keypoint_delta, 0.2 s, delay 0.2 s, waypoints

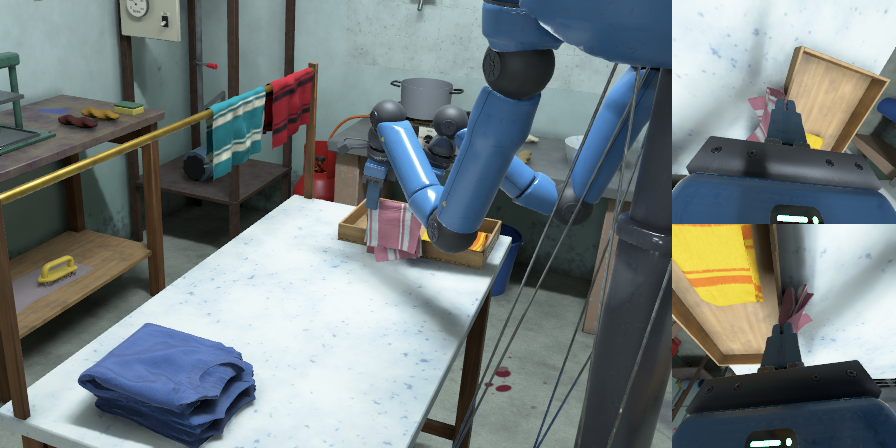R 222 636 1598, -21 97 11, -27 5 -96, 3. L 115 636 1628, -8 98 18, 28 -15 95, 2. Base. Camera 759, 2 39 92, 100 -5 0

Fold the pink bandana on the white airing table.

R497499495500501498502501507 L498500496500500496503499505 B501499497
